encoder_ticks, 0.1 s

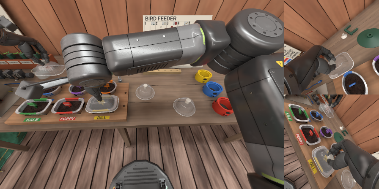R joints 122 2 -88 105 74 -76 76, 410 154 109, 1 1 -100, 85 53 1, 9, tips 15 33 123, 23 57 125, 6 58 125, -10 43 56, -22 41 51. L joints 114 65 -81 78 83 -75 13, 604 448 144, 1 0 -100, -100 2 -1, 9, tips 16 -34 124, 24 -57 125, 6 -60 125, -10 -42 56, -22 -42 51. Torso joints 164. Base. Camera 174 -1 397, 63 -4 -77, -4 -100 1
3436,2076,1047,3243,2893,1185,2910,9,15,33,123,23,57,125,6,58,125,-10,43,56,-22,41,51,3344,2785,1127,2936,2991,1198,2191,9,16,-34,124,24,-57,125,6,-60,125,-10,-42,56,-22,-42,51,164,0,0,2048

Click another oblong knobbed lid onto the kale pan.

3437,2076,1048,3242,2894,1184,2908,0,17,53,116,22,47,121,5,48,121,-10,43,56,-21,41,52,3360,2890,1134,3092,3002,1163,2243,0,17,-54,117,22,-48,122,6,-49,121,-10,-41,57,-21,-41,52,162,0,0,2048
